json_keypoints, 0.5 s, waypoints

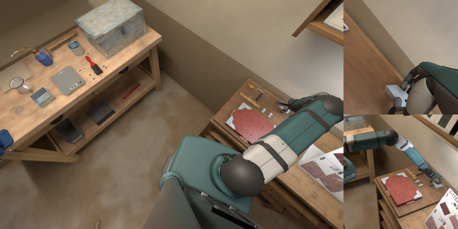R 656 -360 30, -4 -14 -99, 93 -36 1, 12, tips 18 27 106, 18 64 107, 7 44 73. Camera -9 196 907, 33 15 -93, 41 -91 0
{"arm": {"points": [661.5, -343.3, 148.5, 641.4, -354.4, 29.6, 671.4, -365.8, 30.0], "thumb": [17.6, 26.9, 106.4], "index": [17.6, 64.3, 107.5], "middle": [6.7, 43.7, 72.6]}}

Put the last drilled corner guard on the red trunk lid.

{"arm": {"points": [619.0, -328.6, 196.5, 603.8, -346.7, 78.4, 622.7, -353.3, 78.7], "thumb": [17.6, 31.5, 104.6], "index": [18.6, 58.3, 105.5], "middle": [6.7, 43.7, 67.5]}}
